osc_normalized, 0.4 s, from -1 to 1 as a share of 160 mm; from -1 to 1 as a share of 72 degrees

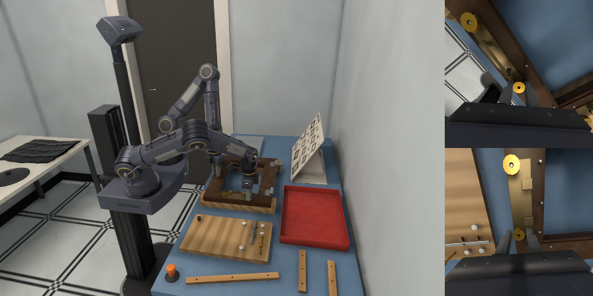R 519 -8 92, 1 0 -100, 0 100 0, 31. L 313 167 91, 0 0 -100, 77 -63 0, 23. Base. Camera 705 -1111 907, -24 86 -45, 97 24 -5

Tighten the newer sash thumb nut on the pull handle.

[0.003, 0.002, -0.003, 0.000, 0.002, -0.449, 0.68, -0.002, 0.000, 0.000, -0.001, 0.003, -0.644, 0.30, 0.000, 0.000, 0.000]
